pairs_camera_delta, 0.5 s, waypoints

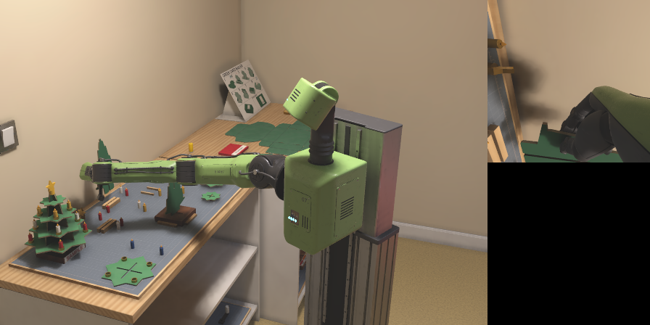R -531 58 1988, 19 15 97, -95 -20 22, 0, tips 14 42 124, 24 54 125, 6 55 125, -10 43 56. Base. Camera 949, -1 -92 -38

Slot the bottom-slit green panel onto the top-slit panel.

position x=+0 y=-9 z=-4 rotation rx=+0.0 ry=-0.1 rz=+0.0 thumb thumb_x=+8 thumb_y=+45 thumb_z=-31 index index_x=-7 index_y=-24 index_z=-13 middle middle_x=-1 middle_y=-22 middle_z=-15 ring ring_x=+0 ring_y=+0 ring_z=+0
